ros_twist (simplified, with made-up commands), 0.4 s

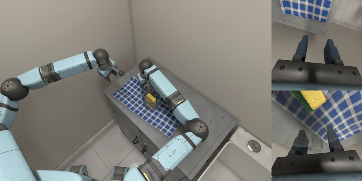R 651 -385 1005, -1 0 -100, -33 94 0, 46. L 643 -183 1112, 8 -7 -99, -76 64 -11, 40. Camera 78 -403 1839, 54 9 -84, 4 -100 -8

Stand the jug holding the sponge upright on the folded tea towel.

right_twist: {linear: {x: 0.003, y: 0.001, z: 0.010}, angular: {x: 0.00, y: 0.00, z: 0.00}}
right_gripper: {position: 0.050}
left_twist: {linear: {x: 0.000, y: 0.000, z: 0.000}, angular: {x: 0.00, y: 0.00, z: 0.00}}
left_gripper: {position: 0.040}
